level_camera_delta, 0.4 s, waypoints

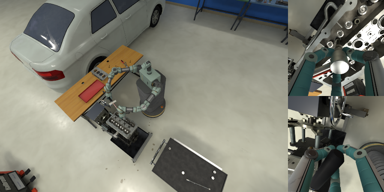R -667 1579 877, -17 97 -19, 76 25 61, 4, tips 0 -10 147, 9 5 146, -9 2 146. L -419 1552 554, -9 99 -13, 62 -5 -78, 15, tips 0 24 145, 12 -4 146, -9 -3 145. Base. Camera 2515, -7 87 49, 100 9 0

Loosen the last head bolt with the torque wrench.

R507480507499503500496t500506497i500500500m500497499 L502480504499502501512t499464477i475522478m529525468 B500500500
